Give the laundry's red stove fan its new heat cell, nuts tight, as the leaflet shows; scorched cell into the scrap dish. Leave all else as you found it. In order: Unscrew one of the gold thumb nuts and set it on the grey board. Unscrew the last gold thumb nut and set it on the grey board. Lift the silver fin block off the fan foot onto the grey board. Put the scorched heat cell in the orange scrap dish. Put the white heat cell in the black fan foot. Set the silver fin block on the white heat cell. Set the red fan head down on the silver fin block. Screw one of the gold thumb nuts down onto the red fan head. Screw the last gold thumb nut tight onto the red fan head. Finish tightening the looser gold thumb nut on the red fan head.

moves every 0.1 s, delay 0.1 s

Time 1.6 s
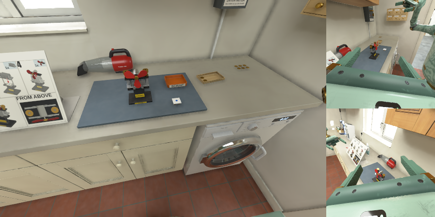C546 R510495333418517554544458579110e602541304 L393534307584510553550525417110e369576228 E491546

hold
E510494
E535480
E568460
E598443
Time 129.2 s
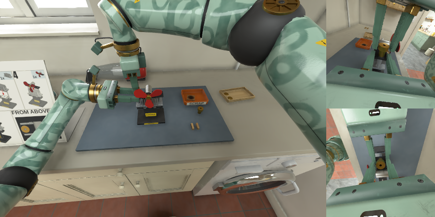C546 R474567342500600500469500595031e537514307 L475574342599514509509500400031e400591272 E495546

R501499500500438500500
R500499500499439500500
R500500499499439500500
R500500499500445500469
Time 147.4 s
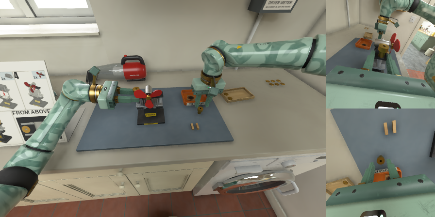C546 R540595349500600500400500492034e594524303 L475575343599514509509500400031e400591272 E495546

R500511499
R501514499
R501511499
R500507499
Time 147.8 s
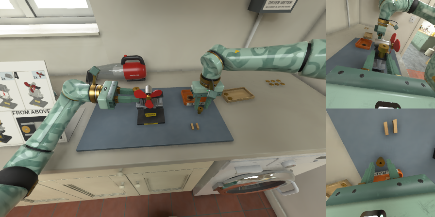C546 R540599349500600500400500492034e594526304 L475575343599514509509500400031e400591272 E495546

R500503499
hold
hold
R500500500500500500466
hold
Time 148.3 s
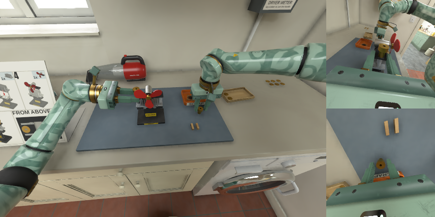C546 R540601349500600500400500492034e594527304 L475575343599514509509500400031e400591272 E495546

hold
R500499499
hold
hold
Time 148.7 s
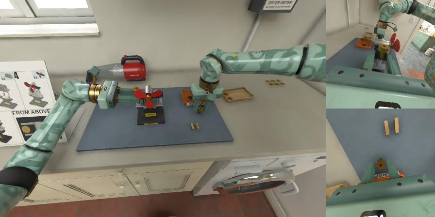C546 R540601349500600500400500492032e594527304 L475575343599514509509500400031e400591272 E495546

hold
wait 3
R500483499
R500467499
R499455499
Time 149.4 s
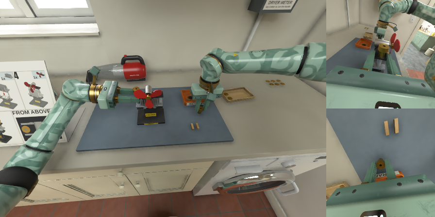C546 R540599349500600500400500492024e594526304 L475575343599514509509500400031e400591272 E495546

R498451499
R491450499
R483453497
R473460496
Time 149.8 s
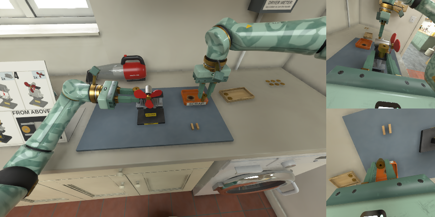C546 R539579349500600500400500492024e593516302 L475575343599514509509500400031e400591272 E495546

R466467495
R461474495
R458480494
R456483493
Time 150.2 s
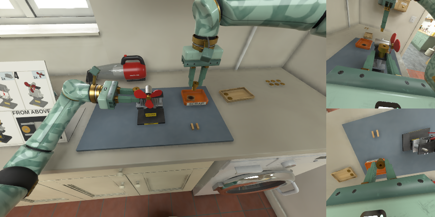C546 R525565347500600500400500492024e582508303 L475575343599514509509500400031e400591272 E495546

R456484493
R456487494
R458491495
R465496496
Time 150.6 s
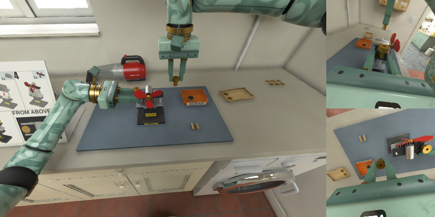C546 R507558345501600499400500492024e567505305 L475575343599514509509500400031e400591272 E495546

R474500497
R486501498
hold
hold
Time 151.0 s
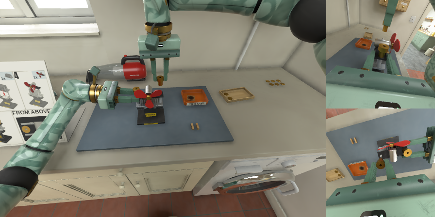C546 R495558344500600499400500492024e557505306 L475575343599514509509500400031e401591272 E495546

hold
hold
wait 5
R500501499
R500503499501500500500
